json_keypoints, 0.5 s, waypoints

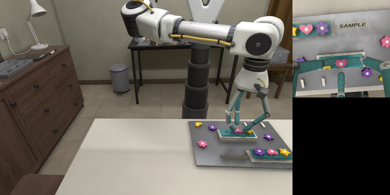R 489 101 65, 0 0 -100, -48 -88 0, 28, tips 0 -20 199, 18 10 199, -18 10 199. Camera 992 -89 467, -84 -19 -52, -19 98 -6
{"arm": {"points": [489.1, 101.6, 184.8, 501.0, 122.2, 64.8, 478.0, 80.1, 64.9], "thumb": [0.0, -20.2, 198.9], "index": [17.9, 10.1, 198.9], "middle": [-17.8, 10.1, 199.3]}}

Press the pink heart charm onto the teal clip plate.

{"arm": {"points": [487.4, 101.1, 185.1, 496.1, 116.0, 65.1, 479.4, 85.3, 65.2], "thumb": [0.0, -13.8, 198.9], "index": [12.2, 6.5, 198.9], "middle": [-10.2, 6.3, 199.2]}}
